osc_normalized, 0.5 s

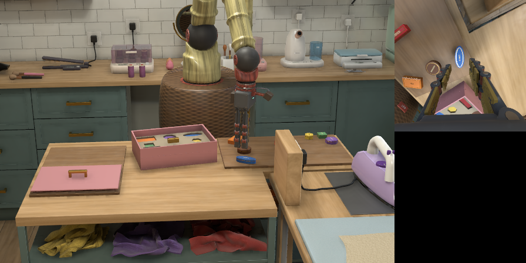R 596 140 93, -1 -2 -100, 93 -36 0, 44. Camera 2557 -9 829, -94 0 -34, 0 100 -1

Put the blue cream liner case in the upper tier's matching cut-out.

[-0.001, 0.031, -0.109, 0.003, -0.004, -0.017, 0.33]
